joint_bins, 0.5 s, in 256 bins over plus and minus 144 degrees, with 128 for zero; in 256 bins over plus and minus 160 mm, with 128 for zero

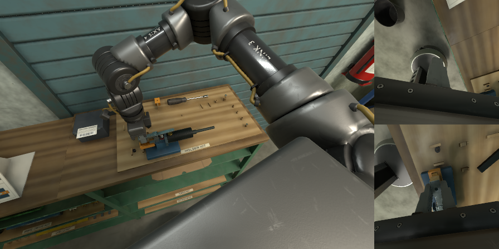R joints 107 6 -112 105 -66 11 111, 470 -51 114, 0 0 -100, 97 -23 0, 18. L joints 125 52 -121 125 -76 16 17, 430 358 192, 0 0 -100, 63 -78 0, 0. Torso joints 753. Base. Head -30 52. Camera 116 -37 592, 53 -31 -79, -50 -87 0

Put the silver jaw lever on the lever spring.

128 128 128 128 128 128 128 76 128 128 128 128 128 128 128 1 128 128 128 128 128 128
